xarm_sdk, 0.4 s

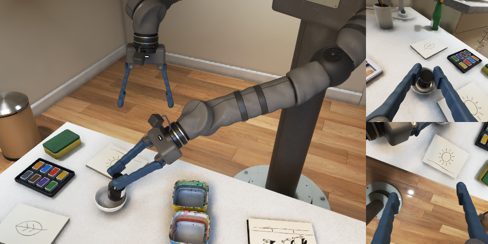R 693 -89 164, 14 7 -99, 83 -56 8, 124. L 870 44 90, 89 -21 -42, -23 -97 0, 24. Camera 1085 576 671, -49 -63 -60, -78 62 -1
right.set_servo_cartesian([692.6, -89.3, 164.0, 175.7, -7.8, 56.8])
right.set_gripper_position(850)
left.set_servo_cartesian([869.7, 44.1, 89.9, -180.0, -65.5, -13.0])
left.set_gripper_position(167)

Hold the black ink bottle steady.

right.set_servo_cartesian([692.6, -89.4, 164.0, 175.7, -7.8, 56.7])
left.set_servo_cartesian([848.6, 48.6, 86.1, -180.2, -59.1, -13.4])
left.set_gripper_position(10)
